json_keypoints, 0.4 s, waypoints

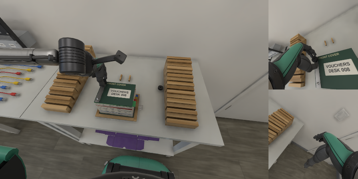R 404 -404 258, 1 1 -100, 100 0 1, 96, tips 15 -12 123, 21 106 124, 4 106 125, -13 107 122, -28 104 102. L 421 187 124, 0 0 -100, -96 -29 0, 27, tips 15 -25 124, 24 -67 126, 7 -67 126, -10 -41 66, -21 -39 60. Base. Head 8 45. Camera 143 11 464, 59 10 -80, 14 -99 -2
{"right": {"points": [402.6, -405.1, 378.2, 345.8, -404.0, 257.6, 461.8, -403.5, 258.8], "thumb": [15.0, -12.0, 123.1], "index": [21.1, 105.6, 124.2], "middle": [4.0, 106.3, 125.3], "ring": [-12.5, 106.7, 121.6], "little": [-28.1, 104.4, 102.2]}, "left": {"points": [420.9, 187.2, 244.0, 398.7, 180.5, 124.0, 443.5, 194.0, 124.1], "thumb": [14.8, -25.5, 124.3], "index": [23.8, -67.1, 125.7], "middle": [6.7, -67.5, 125.7], "ring": [-9.7, -40.5, 65.8], "little": [-21.0, -38.9, 59.7]}, "base": [0.0, 0.0, 0.000], "head": [0.139, 0.785]}

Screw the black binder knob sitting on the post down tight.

{"right": {"points": [402.8, -405.4, 377.9, 346.0, -404.2, 257.3, 462.0, -403.7, 258.5], "thumb": [14.9, -12.0, 123.1]}, "left": {"points": [421.4, 185.5, 244.2, 416.0, 176.1, 124.0, 427.0, 199.0, 124.4], "thumb": [15.7, -31.0, 123.9], "index": [24.0, -61.5, 124.9], "middle": [5.8, -61.7, 125.3], "ring": [-9.8, -40.6, 65.2], "little": [-20.8, -38.8, 59.7]}, "base": [0.1, 0.1, 0.000], "head": [0.140, 0.784]}
